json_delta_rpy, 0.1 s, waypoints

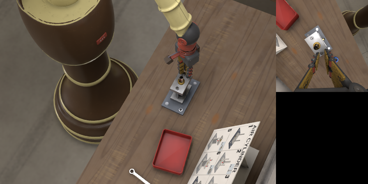R 588 91 142, 0 -1 -100, -95 30 0, 19. Camera 1104 -602 1767, -34 28 -90, 75 66 -8

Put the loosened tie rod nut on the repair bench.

{"arm": {"position": {"x": 2.4, "y": -0.6, "z": 0.6}, "rotation": {"roll": 0.2, "pitch": -0.1, "yaw": -26.4}, "grip": 0.08}}
